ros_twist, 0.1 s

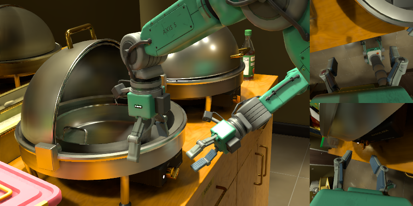R 538 -89 78, 53 74 -42, 2 -50 -87, 49. L 549 128 211, 0 0 -100, 0 -100 0, 116. Camera 134 856 619, 45 -83 -34, -89 -46 -4

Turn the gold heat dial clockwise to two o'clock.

right_twist: {linear: {x: -0.093, y: -0.035, z: 0.102}, angular: {x: 0.02, y: -0.03, z: -0.03}}
right_gripper: {position: 0.088}
left_twist: {linear: {x: 0.000, y: 0.000, z: 0.000}, angular: {x: 0.00, y: 0.00, z: 0.00}}
left_gripper: {position: 0.116}
